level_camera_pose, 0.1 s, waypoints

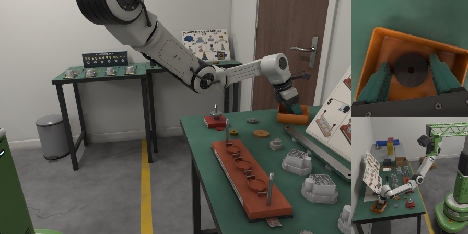R 461 390 997, 45 89 2, 5 0 -100, 63. Base. Camera 411, -2 36 93, 100 4 0
R615598499545589502505500400063 B500500500

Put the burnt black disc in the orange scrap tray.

R615594499545589502504500400063
